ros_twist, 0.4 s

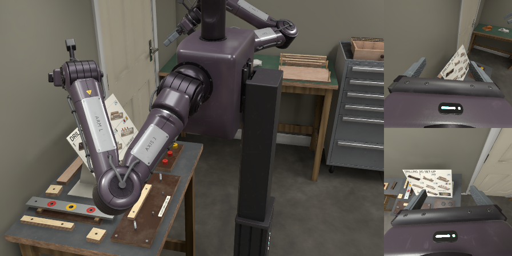R 363 -408 517, 71 24 -66, 26 -96 -7, 110. L 442 154 543, 56 -75 -36, -82 -57 -11, 110. Base. Camera -259 1093 968, 29 -83 -47, -95 -32 -1

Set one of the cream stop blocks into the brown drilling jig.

right_twist: {linear: {x: 0.000, y: -0.009, z: -0.003}, angular: {x: 0.00, y: 0.00, z: 0.00}}
right_gripper: {position: 0.110}
left_twist: {linear: {x: 0.000, y: -0.010, z: 0.001}, angular: {x: 0.00, y: 0.00, z: 0.00}}
left_gripper: {position: 0.110}
cmd_vel: {linear: {x: -0.003, y: -0.077}, angular: {z: -0.518}}
